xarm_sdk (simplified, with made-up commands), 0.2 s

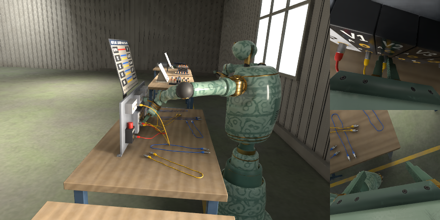R 387 -324 1068, 38 15 -91, 38 -93 1, 110. L 575 421 936, 49 28 -83, 50 -86 0, 13. Base. Camera -351 1580 1429, 53 -81 -27, -83 -56 4
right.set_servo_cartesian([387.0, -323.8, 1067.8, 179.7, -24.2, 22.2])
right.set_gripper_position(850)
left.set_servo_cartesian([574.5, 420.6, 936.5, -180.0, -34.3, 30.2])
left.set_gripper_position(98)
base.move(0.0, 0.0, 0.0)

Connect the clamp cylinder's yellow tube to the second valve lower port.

left.set_servo_cartesian([574.1, 419.9, 936.9, -180.0, -34.3, 30.2])
left.set_gripper_position(191)
